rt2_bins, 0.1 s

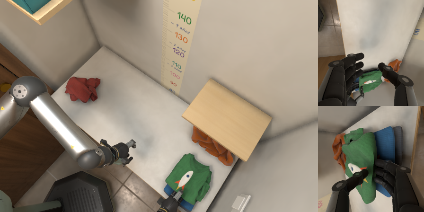R 744 -147 67, 67 26 -70, -59 -38 -71, 15, tips 0 -15 142, 23 18 145, 0 18 145, -23 15 144. L 596 120 213, 38 9 -92, 80 46 37, 34, tips 0 27 145, 23 -25 146, 0 -25 146, -23 -26 146. Base. Camera 661 -57 1176, 14 32 -94, 93 -38 1

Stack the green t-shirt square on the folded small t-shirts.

0 127 127 127 128 128 128 241 128 130 128 128 127 128 128 126 128 128 127 128 128 128 128 128 128 128 185 128 128 128 128 128 128 128 128 128 128 128 128 128 128 128
